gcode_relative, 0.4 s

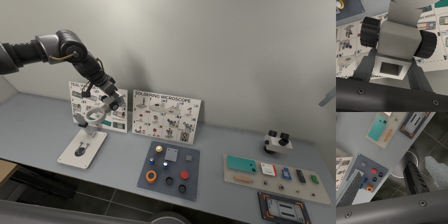R 393 -407 1371, 0 0 -100, -77 -64 1, 110. L 604 331 1156, 22 -16 -96, 57 82 0, 50. Base. Head 7 48. Camera 129 11 1626, 66 8 -75, 12 -99 0

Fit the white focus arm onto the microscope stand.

T1 G91 G1 X-1.8 Y-0.8 Z0.0
T2 G91 G1 X1.5 Y-1.5 Z-0.7 A0.1 B0.3 C-0.5 S40.5
M100 (base) 0.0 0.0 1.2
